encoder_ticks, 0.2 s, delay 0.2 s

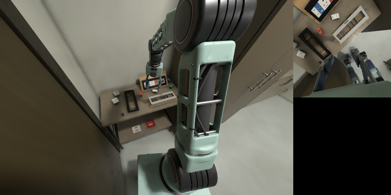R joints -4 23 2 99 -1 58 19, 511 49 247, -1 0 -100, -21 -98 0, 68. Torso joints 371. Base. Camera -2 130 725, 66 -4 -75, -7 -100 0
1998,2307,2069,3180,2037,2710,2265,68,371,0,0,2048

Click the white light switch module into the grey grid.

1998,2309,2069,3178,2037,2710,2265,68,371,44,-15,2048
